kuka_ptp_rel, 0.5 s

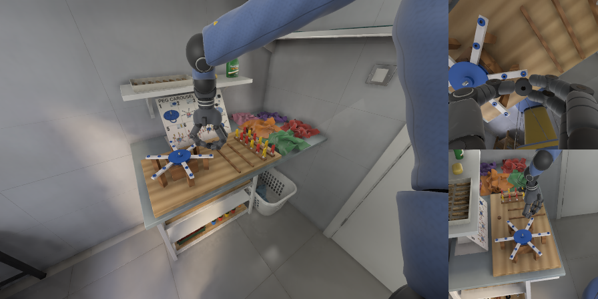R joints 137 20 -126 112 -58 34 -73, 682 -48 151, 0 -1 -100, -33 -94 1, 21, tips 0 -25 158, 15 19 160, -15 19 160. Torso joints 482. Base. Head -10 35. Camera 143 -18 515, 81 -14 -58, -17 -99 0

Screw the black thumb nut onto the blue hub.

PTP_REL {A1 1.61, A2 -7.43, A3 -1.98, A4 -4.36, A5 5.81, A6 3.75, A7 -38.26}
GRIP(6.4)
